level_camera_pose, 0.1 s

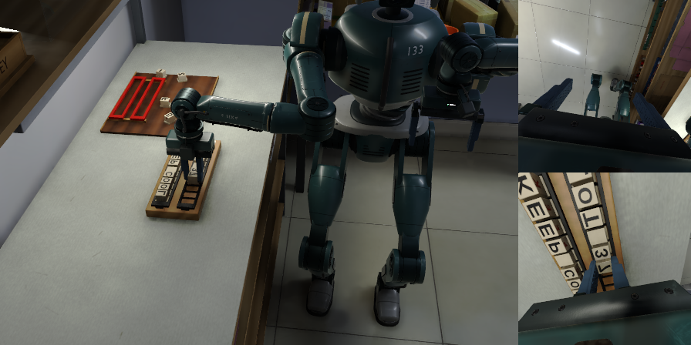R -179 918 1159, -1 100 -1, 99 1 -14, 24. L 378 721 1015, 0 100 0, -98 0 19, 110. Base. Camera 1790, -1 62 79, 100 1 0
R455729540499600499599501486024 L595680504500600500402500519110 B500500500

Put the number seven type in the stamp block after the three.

R456730540499600499599501486012
